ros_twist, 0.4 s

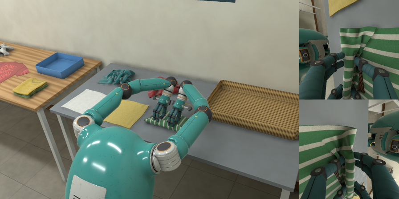R 493 -54 37, -67 10 -74, -74 7 67, 18, tips 0 -18 146, 12 16 146, -12 19 147. L 502 49 34, -67 8 -74, 73 -9 -68, 21, tips 0 19 145, 12 -19 146, -12 -18 146. Base. Camera -703 -715 1153, 69 46 -56, 50 -86 -10

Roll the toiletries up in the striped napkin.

right_twist: {linear: {x: -0.020, y: -0.001, z: -0.002}, angular: {x: 0.00, y: 0.00, z: 0.00}}
right_gripper: {position: 0.004}
right_thumb: {thumb_x: 0.000, thumb_y: 0.000, thumb_z: 0.000}
right_index: {index_x: 0.000, index_y: 0.000, index_z: 0.000}
right_middle: {middle_x: 0.000, middle_y: 0.000, middle_z: 0.000}
left_twist: {linear: {x: -0.020, y: -0.001, z: 0.001}, angular: {x: 0.00, y: 0.00, z: 0.00}}
left_gripper: {position: 0.020}
left_thumb: {thumb_x: 0.000, thumb_y: 0.000, thumb_z: 0.003}
left_index: {index_x: 0.000, index_y: 0.000, index_z: 0.000}
left_middle: {middle_x: 0.000, middle_y: 0.000, middle_z: 0.000}
cmd_vel: {linear: {x: 0.016, y: 0.000}, angular: {z: 0.000}}
